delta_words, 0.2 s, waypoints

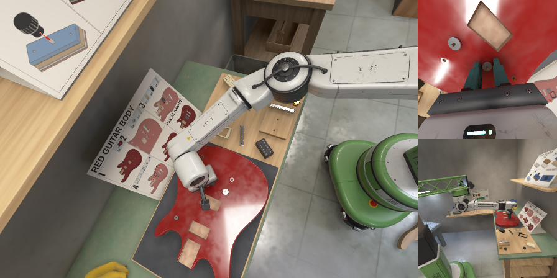R -144 754 121, 0 100 0, -90 0 -43, 28. Base. Camera 1678, -17 92 36, 98 18 0

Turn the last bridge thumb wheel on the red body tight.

R right 0 ccw 29 B500500500
